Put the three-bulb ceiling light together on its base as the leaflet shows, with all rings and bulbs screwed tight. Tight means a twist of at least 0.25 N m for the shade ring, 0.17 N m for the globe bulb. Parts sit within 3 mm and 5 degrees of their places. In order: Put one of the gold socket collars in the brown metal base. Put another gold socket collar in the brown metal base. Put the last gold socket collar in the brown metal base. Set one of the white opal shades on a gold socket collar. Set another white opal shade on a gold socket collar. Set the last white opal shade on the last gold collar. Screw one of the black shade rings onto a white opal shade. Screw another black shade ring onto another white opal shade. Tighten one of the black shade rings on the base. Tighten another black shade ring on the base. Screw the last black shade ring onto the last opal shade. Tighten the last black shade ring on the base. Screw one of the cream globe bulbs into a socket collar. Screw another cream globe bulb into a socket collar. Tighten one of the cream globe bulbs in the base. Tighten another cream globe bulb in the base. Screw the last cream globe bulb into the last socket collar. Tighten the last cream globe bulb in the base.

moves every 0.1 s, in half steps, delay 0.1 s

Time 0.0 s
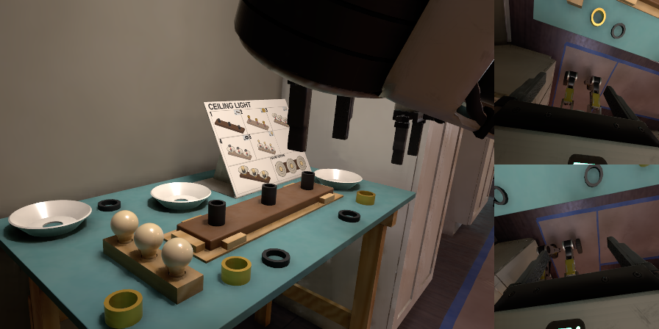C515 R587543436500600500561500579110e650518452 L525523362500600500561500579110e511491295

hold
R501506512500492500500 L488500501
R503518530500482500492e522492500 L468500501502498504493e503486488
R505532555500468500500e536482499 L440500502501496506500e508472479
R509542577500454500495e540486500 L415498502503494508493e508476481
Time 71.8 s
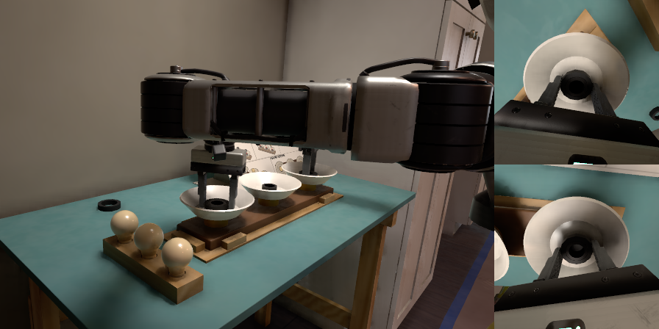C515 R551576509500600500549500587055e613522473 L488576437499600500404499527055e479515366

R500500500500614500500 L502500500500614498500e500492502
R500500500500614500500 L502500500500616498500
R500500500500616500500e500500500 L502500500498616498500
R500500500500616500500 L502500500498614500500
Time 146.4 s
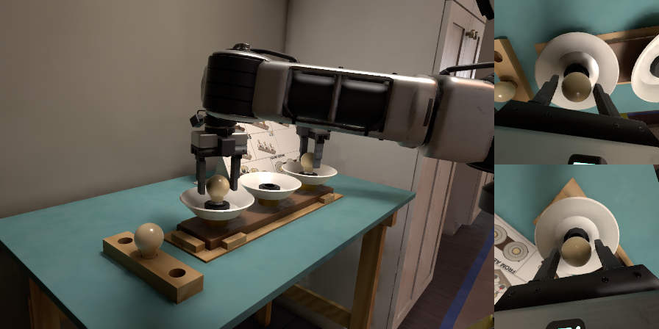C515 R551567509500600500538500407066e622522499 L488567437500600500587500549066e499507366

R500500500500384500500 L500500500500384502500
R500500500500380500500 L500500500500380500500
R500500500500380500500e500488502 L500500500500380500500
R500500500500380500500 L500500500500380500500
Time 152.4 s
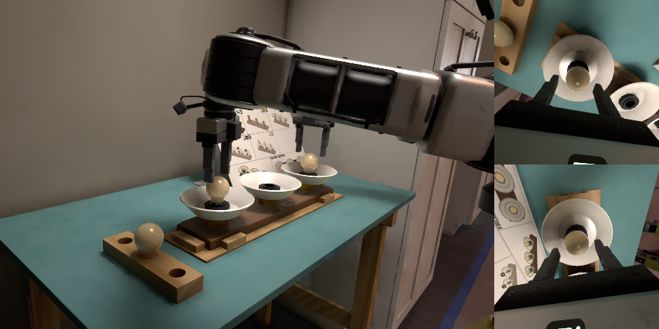C515 R551556509500600500583500444066e621516499 L487556436500600500532500595066e499501365

R500458500 L461468446500410500500
R500482500 L453480439500408500500
L448488433500408500500
L446496431498408500500
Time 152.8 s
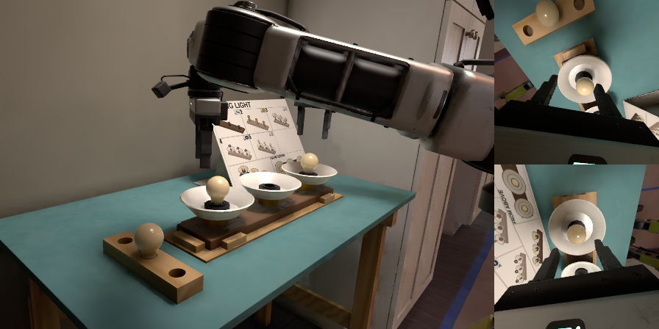C515 R551546509500600500583500444066e619512499 L479548425500600500468500595069e498496356

L448506431498408502503
L450512435500408502500
L455522442500408502500
L461536448500406500500e499508466
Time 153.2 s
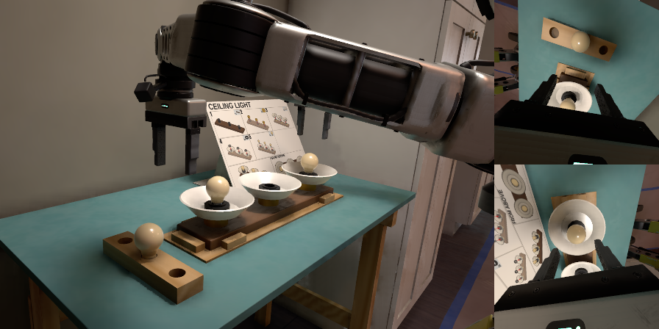C515 R551546509500600500583500444066e619512499 L468548410500600500415500552072e496497344

L468548457500408500500
L473558465500408500500
L482560474500420500500
L487552485500438502500
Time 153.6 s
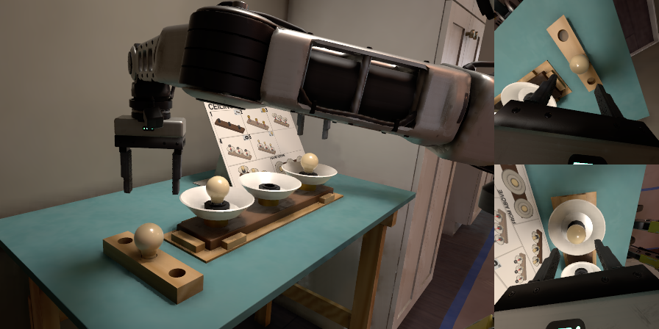C515 R551546509500600500583500444066e619512499 L461558401500600500401500485072e496500338

L495534493500460502500
L498516498500482500500
hold
hold
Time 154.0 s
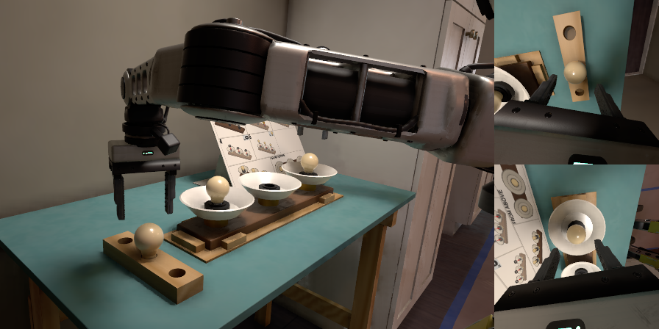C515 R551546509500600500583500444066e619512499 L459566399500600500411500454072e496503337

hold
L504510498
L508522497
L508536497
L504542498
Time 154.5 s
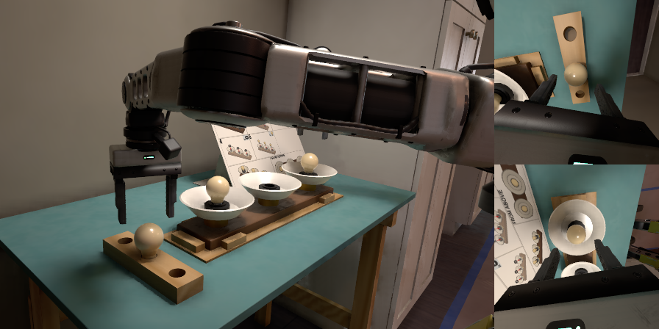C515 R551546509500600500583500444066e619512499 L460569398500600500411500454072e496504337

L502542498
L500536500
L500526500
L500516500
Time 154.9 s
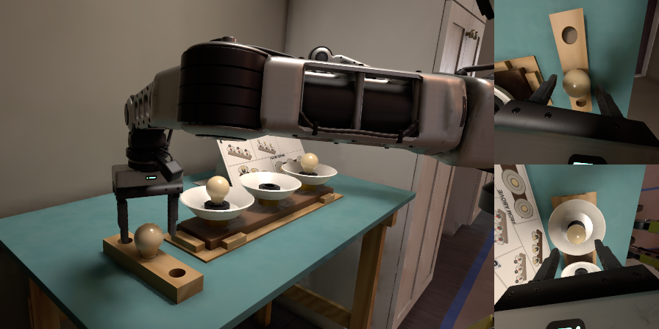C515 R551546509500600500583500444066e619512499 L461577398500600500411500454072e496507337

hold
hold
L500498500500500500472
hold
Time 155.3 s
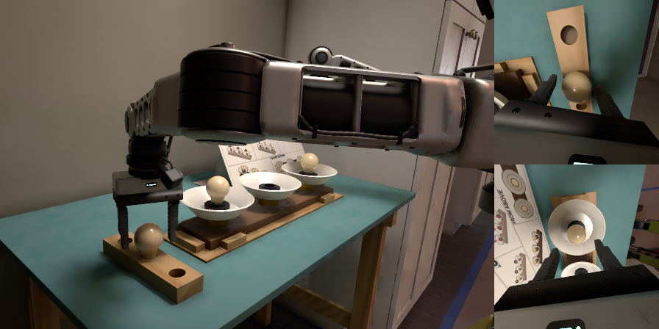C515 R551546509500600500583500444066e619512499 L461579398500600500411500454072e495508337

L500500500
hold
hold
L500500500500500500492
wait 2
R519500490e525490508 L500480500e500500498
R540500476500498502500e551486515 L500456500500498500500e503478494
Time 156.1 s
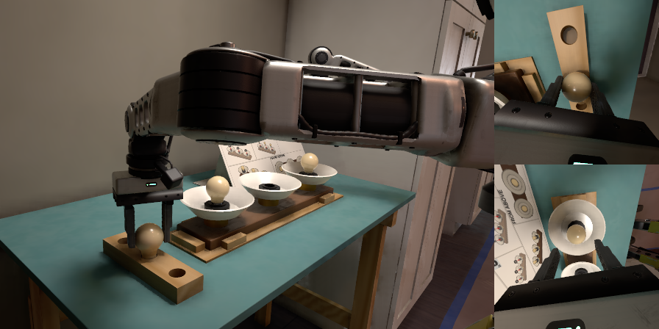C515 R551546509500600500583500444066e619512499 L461579398500600500411500454050e495508337

R566500462500496502500e573496517 L502428502500488500500e505462494
R585502450500494500500e585502514 L503410506500476500500
R592504444e587510510 L507402509500464500500
R589500446498496500500e582508506 L513400513500454500500
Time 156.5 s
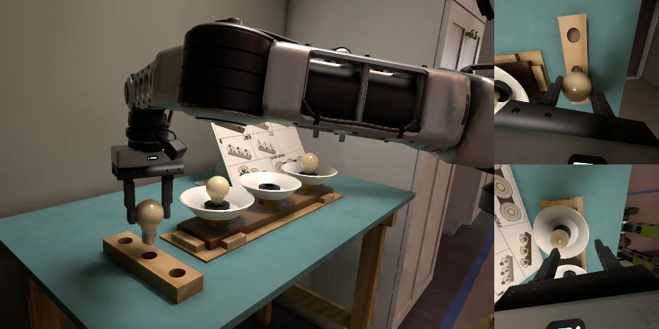C515 R564546501499600501584501446066e634510502 L461565398500600500416500446050e496502336

R574500457498496500500 L522404526498446500500
R553502469498496498500 L530414541498442500500
R528502482 L545432558500440500500
L554452569500440500500
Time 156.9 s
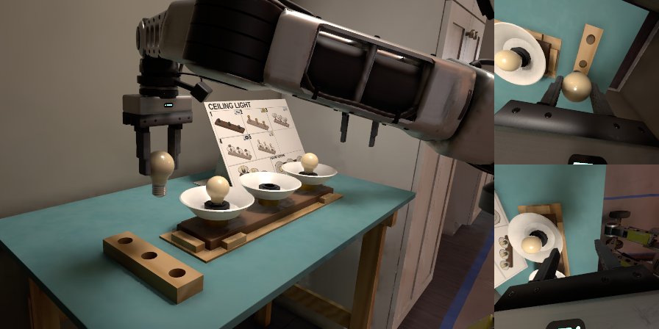C515 R580547491499600500586501449066e649512502 L466545404500600500442500418050e497493340

L561474576500444500500
L563490580500448500500
L565498582500452500500
L565500582500452500500
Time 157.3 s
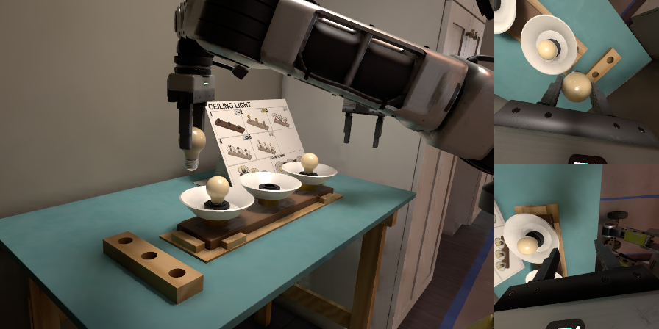C515 R581547491500600500586500449066e649512502 L478538420500600500481500402050e499488352

L567500583500452500500e522486570
L567500583502452500500e527482573
L565500582502452500500
L565500582500452500500
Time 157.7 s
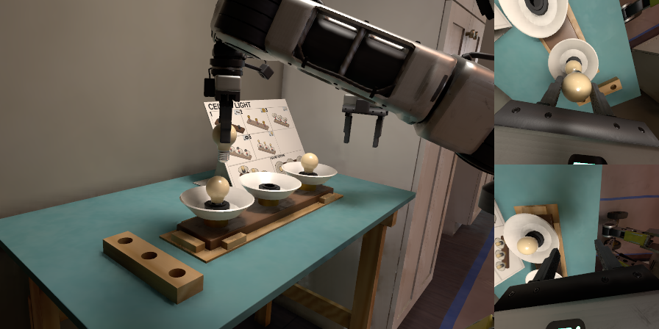C515 R581547491500600500586500449066e649512502 L493538438500600500516500401050e504485367

L565502582500452500500
L565506582500452500500
L563518578502448500500
L561532576502446500500
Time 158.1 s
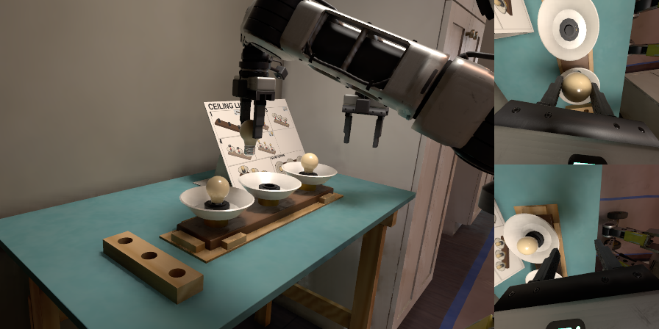C515 R581547491500600500586500449066e649512502 L507538456500600499550499414050e513485385

L552552565500444500500
L541566554500444500500
L525564534502456502500
L514548517502472502500
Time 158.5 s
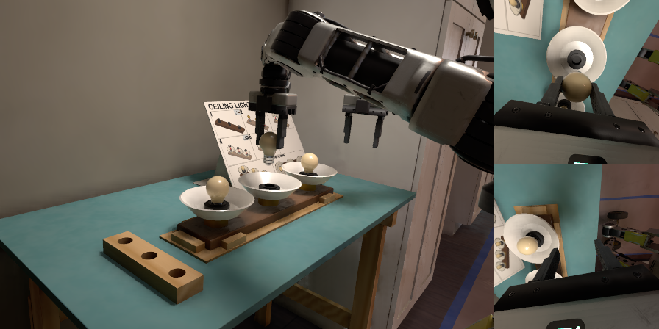C515 R581547491500600500586500449066e649512502 L518549470500600499581499442050e523492399

L505526507500486500500
hold
hold
hold
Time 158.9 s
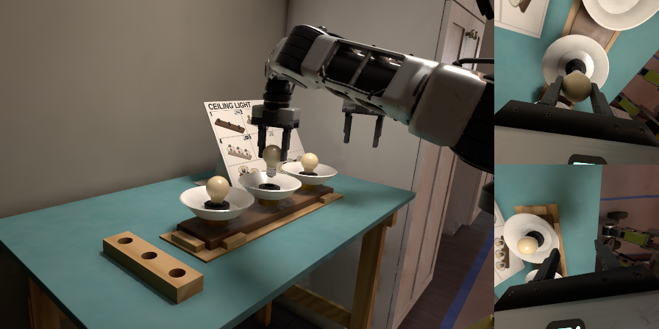C515 R581547491500600500586500449066e649512502 L520555473500600500588500453050e525495402

L498516500
L498532502502500500500
L498534500
L498526500
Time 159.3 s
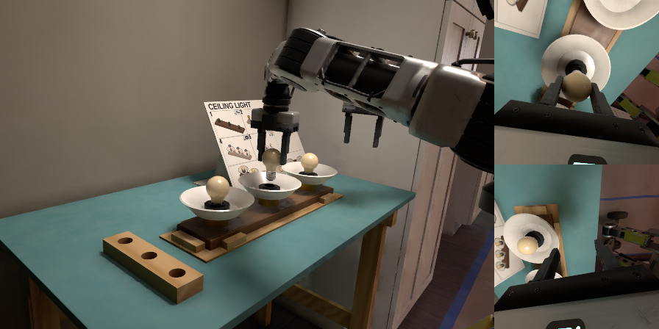C515 R581547491500600500586500449066e649512502 L520559473500600500588500453050e524497402

L500524500
L500522500500504500500
L500514500500524500500
L500506500500548500500
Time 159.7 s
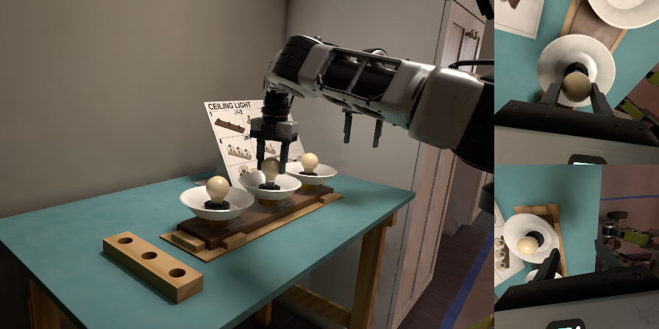C515 R581547491500600500586500449066e649512502 L520564473500600500588500452050e524499402

L500502500500578500500
L500502500500604500500
L500502500500614500500
L500502500500616500500
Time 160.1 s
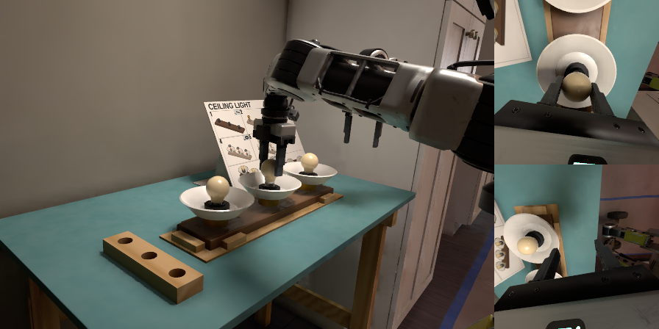C515 R581547491500600500586500449066e649512502 L519565473500600500550500413050e523501402

L500502500500616500500
L500502498500616500500
L500502498500616500500
L500502498500616500500
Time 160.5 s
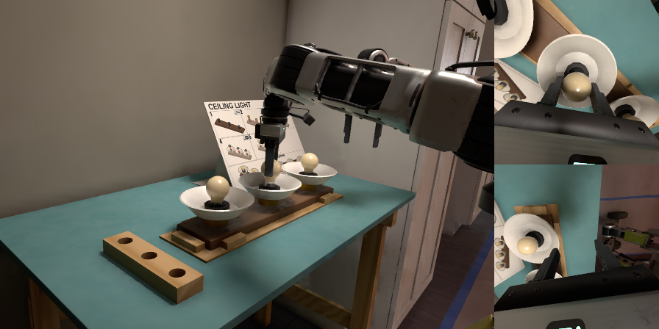C515 R581547491500600500586500449066e649512502 L519565473500600500466500406050e522503401

L500502500500616500500
L500502500500616500500
L500502500500616500500
L500502500500616500500
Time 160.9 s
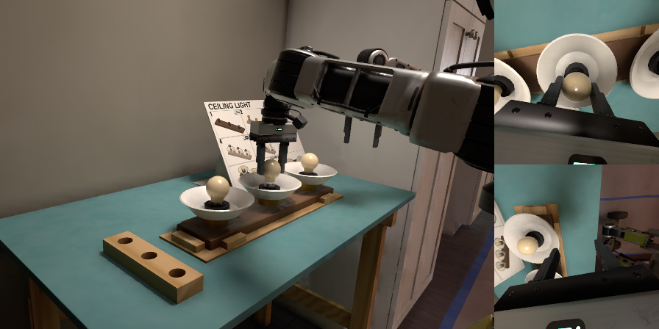C515 R581547491500600500586500449066e649512502 L519565473500600500406500465050e522504401

L500502500500616500500
L500502500500616500500
L500502500500616500500
L500502500500616500500
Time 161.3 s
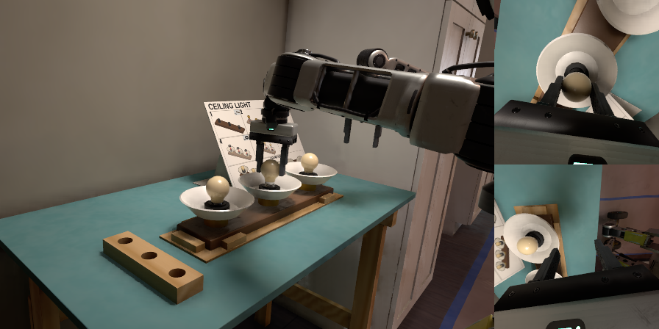C515 R581547491500600500586500449066e649512502 L519565473500600500413500549050e522505401

L500502500500616500500
L500502500500616500500
L500502500500616500500
L500502500500614500500
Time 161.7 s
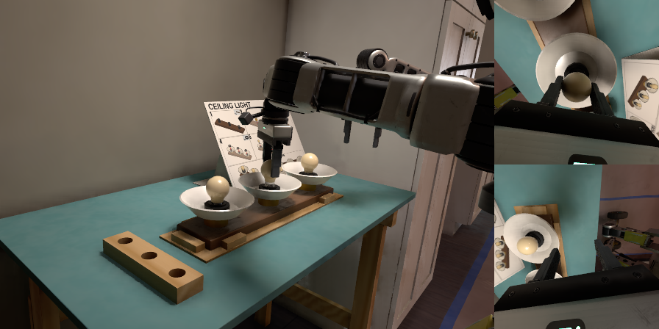C515 R581547491500600500586500449066e649512502 L519565473500600500481500598050e522506401

L500502500500614500500
L500502500500616500500
L500502500500616500500
L500502500500608500500
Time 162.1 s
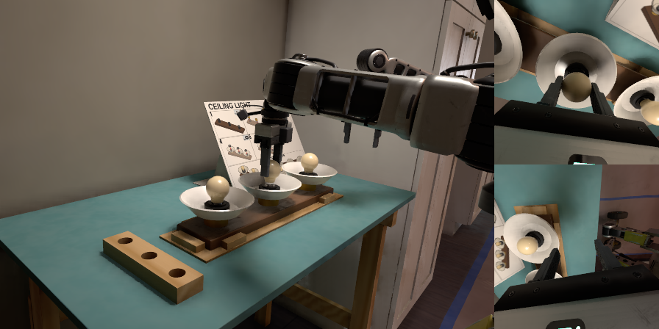C515 R581547491500600500586500449066e649512502 L519565473500600500562500579050e521507401

L500502500500568500500
L500502500500526500500
hold
hold
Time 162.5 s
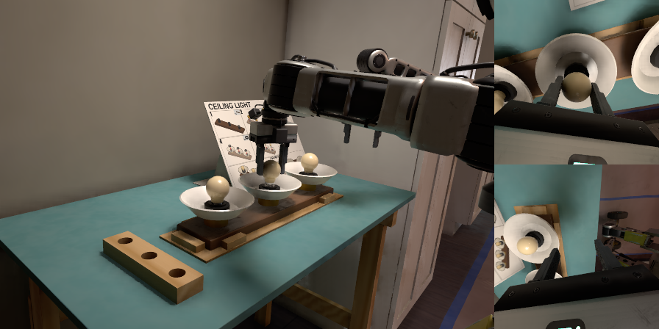C515 R581547491500600500586500449066e649512502 L519565473500600501593500537050e521508401

L500502500500498500516
hold
hold
hold
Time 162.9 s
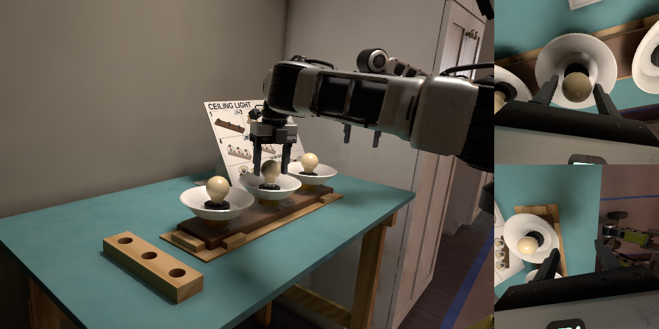C515 R581547491500600500586500449066e649512502 L519566473500600500593500537066e521508401

L500498500500492500500
L500498500500450500500
L500498500500406500500e502490502
L500500502500384500500
